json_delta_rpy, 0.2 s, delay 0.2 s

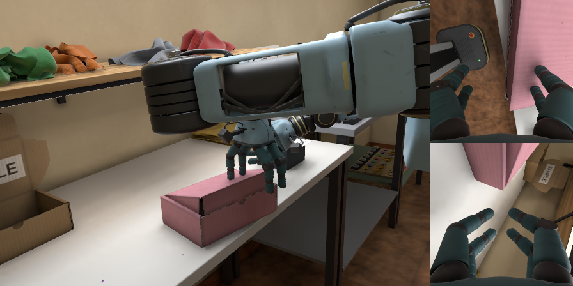R 547 -153 99, 68 59 -43, 12 48 87, 21, tips 19 -19 131, 19 19 131, -19 17 131, -19 -17 131. L 415 19 112, -3 1 -100, 98 -19 -3, 98, tips 19 58 131, 19 -57 131, -19 -57 131, -19 57 131. Base. Camera 7 653 428, 60 -74 -30, -79 -62 -5

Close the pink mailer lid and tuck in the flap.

{"right": {"position": {"x": -26.4, "y": -30.3, "z": -5.5}, "rotation": {"roll": 4.7, "pitch": -1.5, "yaw": -10.7}, "grip": 0.16, "index": {"index_x": 0.0, "index_y": -1.1, "index_z": 0.1}, "ring": {"ring_x": 0.0, "ring_y": 1.5, "ring_z": 0.0}}, "left": {"position": {"x": -1.1, "y": -0.6, "z": -10.0}, "grip": 0.87}}
